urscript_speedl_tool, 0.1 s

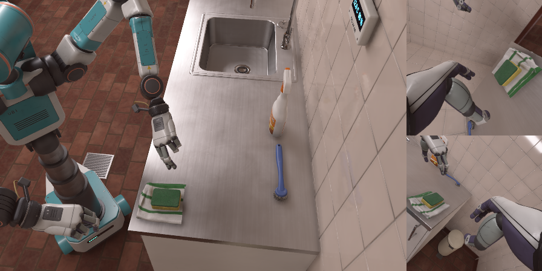R -310 837 368, 26 97 2, 96 -26 5, 39, tips 15 21 122, 24 75 123, 7 75 123, -9 32 78, -19 32 70. L -98 879 634, 44 89 -15, 7 13 99, 90, tips 15 5 122, 24 -99 121, 7 -100 123, -8 -32 78, -18 -32 70. Camera 1052, 0 78 63, 100 0 0

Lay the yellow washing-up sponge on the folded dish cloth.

speedl(in_tool([0.000, 0.007, 0.003, 0.00, 0.01, -0.03]), a=5) # right
rq_move(149) # right
set_thumb([0.000, 0.000, 0.000]) # right
set_index([0.000, 0.000, 0.000]) # right
set_middle([0.000, 0.000, 0.000]) # right
set_ring([0.000, 0.000, 0.000]) # right
set_little([0.000, 0.000, 0.000]) # right
speedl(in_tool([-0.004, 0.003, 0.002, 0.00, 0.00, 0.00]), a=5) # left
rq_move(10) # left
set_thumb([0.000, 0.000, 0.000]) # left
set_index([0.000, 0.000, 0.000]) # left
set_middle([0.000, 0.000, 0.000]) # left
set_ring([0.000, 0.000, 0.000]) # left
set_little([0.000, 0.000, 0.000]) # left
